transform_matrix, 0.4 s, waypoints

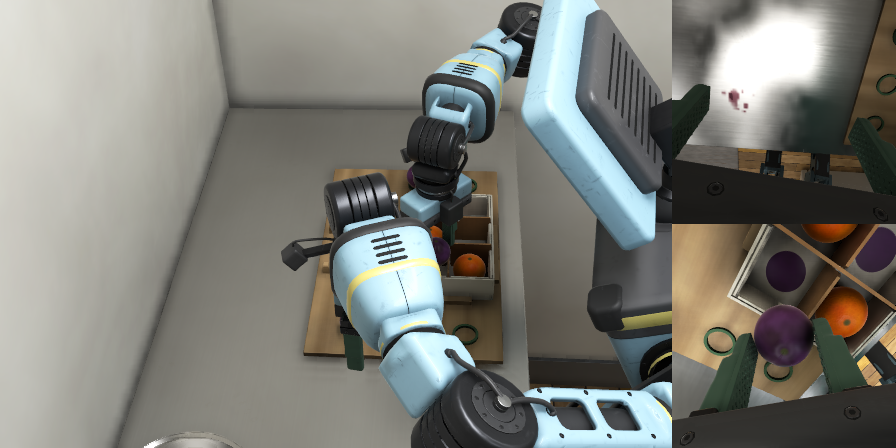R 426 -133 1030, -1 0 -100, -60 -80 1, 45. L 468 174 1158, 0 0 -100, 0 -100 0, 110. Base. Camera 249 972 2074, 22 -71 -66, -97 -24 -6
right matrix: 0.800 -0.600 -0.008 0.426 -0.600 -0.800 -0.003 -0.133 -0.005 0.008 -1.000 1.030; gripper: 0.045
left matrix: 1.000 0.000 -0.001 0.468 0.000 -1.000 0.000 0.174 -0.001 0.000 -1.000 1.158; gripper: 0.110
base: 0.000 0.000 0.000

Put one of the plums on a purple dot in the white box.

right matrix: 0.800 -0.600 0.000 0.442 -0.600 -0.800 -0.008 -0.156 0.005 0.007 -1.000 1.023; gripper: 0.044
left matrix: 1.000 0.000 -0.001 0.467 0.000 -1.000 -0.001 0.174 -0.001 0.001 -1.000 1.158
